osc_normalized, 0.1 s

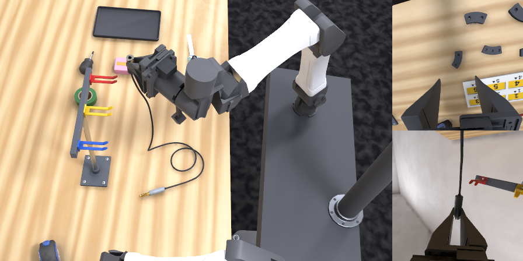R 507 -124 355, 83 -56 3, 56 82 -7, 14. L 401 300 78, -4 -2 -100, 0 100 -2, 75. Camera 353 493 1127, 0 -53 -85, -99 -13 8

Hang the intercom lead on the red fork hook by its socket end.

[0.037, 0.018, -0.031, 0.026, 0.010, 0.000, 0.88, 0.000, 0.000, 0.000, 0.000, 0.000, 0.000, -1.00]
